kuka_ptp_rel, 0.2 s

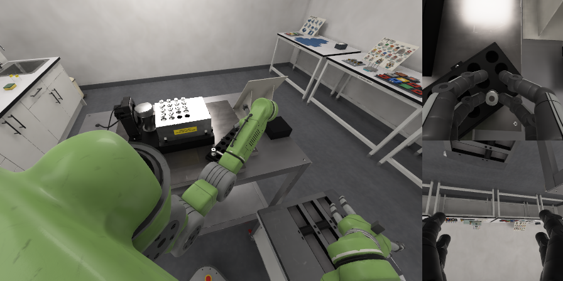R joints -21 -23 37 126 115 111 77, 500 -170 1177, 79 -22 -57, 28 96 0, 126, tips 18 -74 147, 18 74 147, -18 74 147, -18 -74 147. L joints 5 18 49 51 115 120 -85, 654 346 1114, 26 42 -87, 85 -53 0, 14, tips 18 16 146, 18 -15 146, -18 -18 146, -18 16 147. Torso joints 836. Base. Head 42 46. Camera 93 54 1684, 52 46 -72, 67 -74 0

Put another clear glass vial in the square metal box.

L: GRIP(8.1)
L: SET_thumb({thumb_x 0.0, thumb_y -0.9, thumb_z -0.1})
L: SET_index({index_x 0.0, index_y -0.1, index_z -1.0})
